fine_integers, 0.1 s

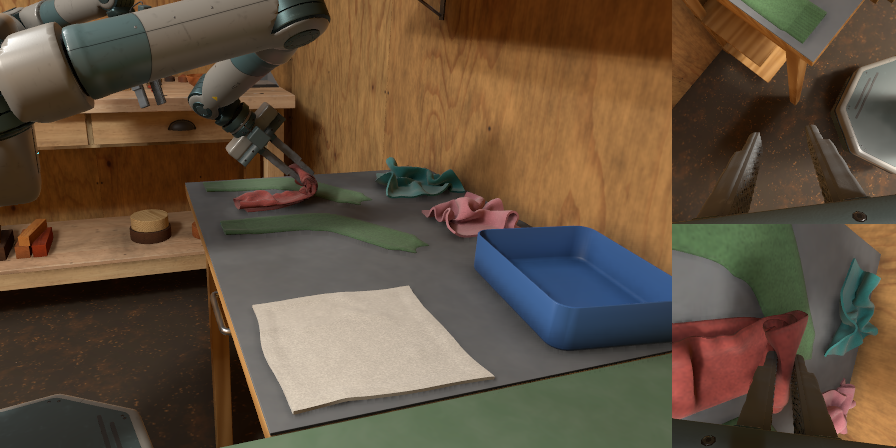R 639 -62 859, 73 -16 -66, 65 -14 75, 15. L 422 335 971, 19 -28 -94, -82 -57 0, 48. Base. Camera 76 -1135 1203, 48 80 -35, 86 -51 3
63922,-6230,85870,18689,15067,6805,1541,42160,33525,97075,26063,-13604,4602,4832,0,0,0

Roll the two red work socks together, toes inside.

64816,-6508,84305,18005,14687,7287,1418,42159,33542,97038,26064,-13604,4599,4832,9,11,0
